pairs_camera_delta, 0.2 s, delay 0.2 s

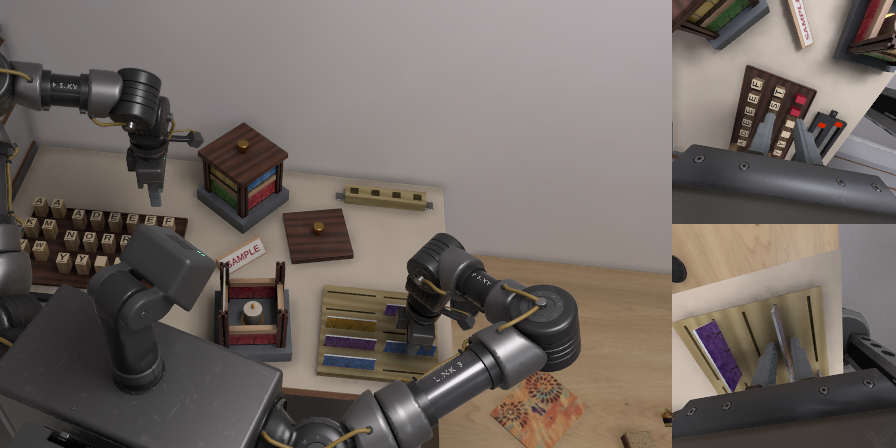R 153 246 1441, -10 65 76, -5 75 -65, 20. L -359 -60 1417, -10 65 75, 9 76 -64, 28. Base. Camera 1266, 10 -65 -76

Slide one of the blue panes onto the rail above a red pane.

R: position x=-1 y=+0 z=+0 grip=-20 | L: position x=+0 y=+0 z=+0 rotation rx=-0.1 ry=+0.0 rz=+0.0 | base forward=+0 left=+0 turn_left=+0.0
